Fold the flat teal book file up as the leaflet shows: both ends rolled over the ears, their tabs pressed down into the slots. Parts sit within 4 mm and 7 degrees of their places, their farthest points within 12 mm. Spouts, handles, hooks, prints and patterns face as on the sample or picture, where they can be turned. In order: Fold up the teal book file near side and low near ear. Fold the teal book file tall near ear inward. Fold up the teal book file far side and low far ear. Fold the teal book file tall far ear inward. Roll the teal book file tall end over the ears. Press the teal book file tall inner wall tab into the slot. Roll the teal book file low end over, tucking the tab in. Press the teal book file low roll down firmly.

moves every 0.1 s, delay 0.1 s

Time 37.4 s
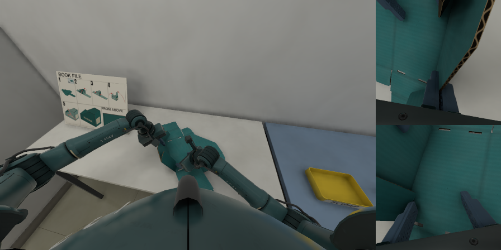C545 R493642328456581538566500575070e573610260 L467632343530594513413533464002e396578284 E500546

R512486510500502499500 L498502499
R517486511500504500500 L500501498499499501500
R524489517501501501500 L501501496499494501500
R527491523501495501500 L503501494499489501500
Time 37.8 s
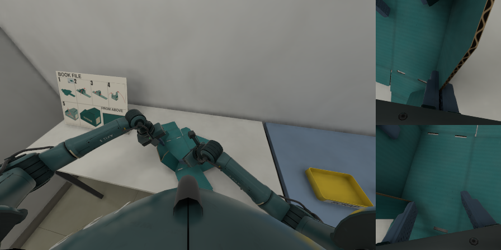C545 R499637332458582539569500573070e577608262 L466632342529595513413532462002e396578284 E500546

R525494526501491501500 L504500493499484500500
R519496525500490501500 L503499493499482500500
R511498521500489500500 L503499491500482500500
R506499518501488500500 L504499490500482500500
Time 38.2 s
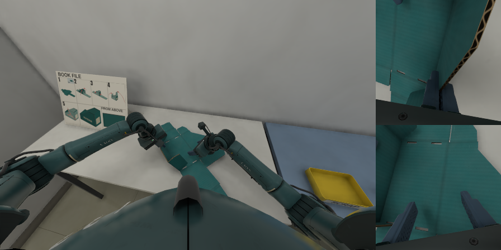C545 R508635342452581535559500581070e583602269 L468632339525595519424531443002e395580282 E500546

R503500513501488500500 L506500487499482500500
R502501509500488501500 L508500483499482500500
R501501504500488501500 L509501479499483500500
R501501501500488501500 L510501476499483500500
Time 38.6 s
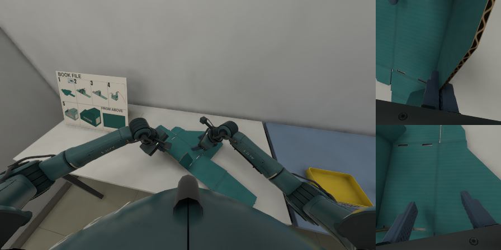C545 R509635348446580526544500590070e584599275 L471631333519595525441531426002e397583280 E500546

R499501499500488500500 L511501475499482500500e510515493
R498501498500488500500 L511501475499482500500
R497501497500488501500 L511501475499482500500
R496501496500488501500 L512501474499482499500
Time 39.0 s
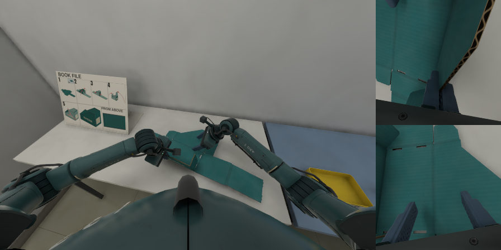C545 R509635347442580516527500596070e584597278 L475631323512595529462531413002e401590277 E500546

R494501495500489500500 L511501476499482499500
R492501495500489500500e492500506 L511501476499483500500e515511499
R491503496500489501500 L510502478499484500500e513506504
R490507496500489501500 L509503482499485499500e511503506
